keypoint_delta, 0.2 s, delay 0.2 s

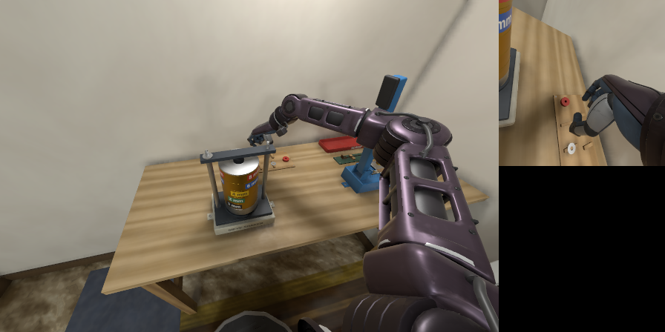R 38 365 496, -1 100 0, -88 0 47, 15, tips 14 20 91, 14 59 92, 5 36 62, -8 33 55, -18 32 50. Base. Head -20 42. Camera 501, 0 67 74, 100 0 0

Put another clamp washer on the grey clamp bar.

R551574544504500502493499501t500499500i500500500m500500500r500500500l500500500 B500500500
